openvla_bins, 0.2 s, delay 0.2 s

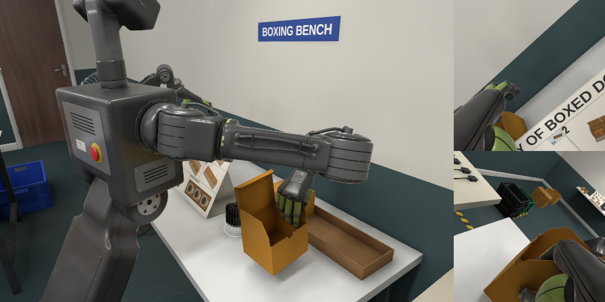R 187 190 823, -6 97 25, -62 17 -77, 0, tips 16 41 123, 21 54 126, 4 50 125, -13 47 121, -27 49 110. L -137 -135 1294, 3 93 35, -89 19 -41, 96, tips 15 36 106, 21 -130 106, 4 -130 108, -12 -131 105, -30 -124 85. Base. Camera 613, -3 -93 -36

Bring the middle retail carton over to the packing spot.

127 134 130 121 115 131 0 128 128 128 128 128 128 128 128 128 128 128 128 128 128 128 128 128 128 128 128 128 255 128 128 128 128 128 128 128 128 128 128 128 128 128 128 128 128 128 128
